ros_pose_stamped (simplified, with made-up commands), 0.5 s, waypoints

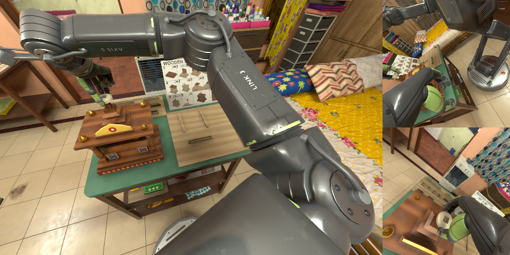R 570 -4 1081, -2 0 -100, 95 -32 -1, 40, tips 15 20 124, 24 75 125, 7 76 125, -10 43 56, -22 42 51. L 368 292 1039, -2 1 -100, 23 97 0, 33, tips 15 -23 124, 24 -71 125, 6 -71 126, -10 -40 66, -21 -39 60. Base. Head -34 48. Camera 88 -42 1350, 55 -38 -74, -56 -83 0
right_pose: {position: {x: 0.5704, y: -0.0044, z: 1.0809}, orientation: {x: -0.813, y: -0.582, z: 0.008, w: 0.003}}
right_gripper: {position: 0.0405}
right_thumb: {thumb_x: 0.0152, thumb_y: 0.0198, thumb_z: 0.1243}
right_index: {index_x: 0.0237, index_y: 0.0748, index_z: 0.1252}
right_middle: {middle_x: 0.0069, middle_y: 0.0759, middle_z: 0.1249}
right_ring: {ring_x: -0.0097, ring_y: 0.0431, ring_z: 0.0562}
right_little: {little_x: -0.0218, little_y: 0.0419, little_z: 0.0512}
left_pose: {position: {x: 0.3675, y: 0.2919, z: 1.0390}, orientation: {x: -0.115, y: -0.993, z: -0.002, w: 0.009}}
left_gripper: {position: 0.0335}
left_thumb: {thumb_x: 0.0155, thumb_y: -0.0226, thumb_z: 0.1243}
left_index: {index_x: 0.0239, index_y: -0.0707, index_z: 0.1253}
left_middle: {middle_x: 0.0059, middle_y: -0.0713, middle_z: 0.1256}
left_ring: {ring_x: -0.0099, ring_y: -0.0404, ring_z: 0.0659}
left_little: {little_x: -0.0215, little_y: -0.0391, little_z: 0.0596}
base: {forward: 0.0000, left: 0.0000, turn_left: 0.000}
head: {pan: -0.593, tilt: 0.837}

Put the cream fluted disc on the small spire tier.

right_pose: {position: {x: 0.5723, y: -0.0039, z: 1.0687}, orientation: {x: -0.816, y: -0.578, z: -0.002, w: 0.007}}
right_gripper: {position: 0.0246}
right_thumb: {thumb_x: 0.0170, thumb_y: 0.0419, thumb_z: 0.1193}
right_index: {index_x: 0.0223, index_y: 0.0638, index_z: 0.1232}
right_middle: {middle_x: 0.0067, middle_y: 0.0650, middle_z: 0.1220}
right_ring: {ring_x: -0.0098, ring_y: 0.0433, ring_z: 0.0561}
right_little: {little_x: -0.0215, little_y: 0.0419, little_z: 0.0511}
left_pose: {position: {x: 0.3675, y: 0.2920, z: 1.0389}, orientation: {x: -0.115, y: -0.993, z: -0.002, w: 0.009}}
left_gripper: {position: 0.0326}
left_thumb: {thumb_x: 0.0161, thumb_y: -0.0234, thumb_z: 0.1242}
left_index: {index_x: 0.0238, index_y: -0.0700, index_z: 0.1255}
left_middle: {middle_x: 0.0059, middle_y: -0.0713, middle_z: 0.1257}
left_ring: {ring_x: -0.0099, ring_y: -0.0404, ring_z: 0.0657}
left_little: {little_x: -0.0213, little_y: -0.0390, little_z: 0.0589}
base: {forward: 0.0001, left: 0.0000, turn_left: 0.001}
head: {pan: -0.590, tilt: 0.837}
